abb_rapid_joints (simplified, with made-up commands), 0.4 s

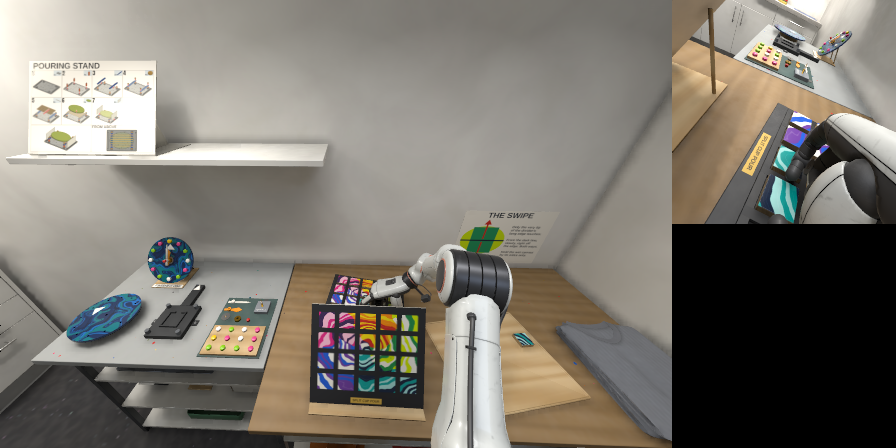R joints 15 45 86 21 81 -137, 619 4 23, -16 11 -98, 22 97 7, 28, tips 23 33 155, 23 101 157, 9 63 90, -14 61 81, -32 59 73. Torso joints 500. Base. Camera 33 158 792, 87 2 -50, 3 -100 0
MoveAbsJ [15.0,45.4,86.4,21.2,81.0,-136.8], v10, fine, tool0;
g_MoveTo 28.2;
Set_thumb [23.4,32.6,154.8];
Set_index [23.2,100.8,157.0];
Set_middle [9.1,63.3,90.2];
Set_ring [-14.4,60.8,80.8];
Set_little [-31.7,59.2,73.3];
Set_torso [500.4];
Set_base [0.0,0.0,0.0];

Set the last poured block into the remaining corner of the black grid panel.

MoveAbsJ [15.3,43.9,86.8,20.5,81.8,-136.0], v40, fine, tool0;
g_MoveTo 26.8;
Set_thumb [23.3,33.0,154.8];
Set_index [23.2,99.9,156.0];
Set_middle [9.1,61.9,104.3];
Set_ring [-14.3,59.7,90.2];
Set_little [-29.5,54.9,82.3];
Set_base [0.1,-0.2,0.0];
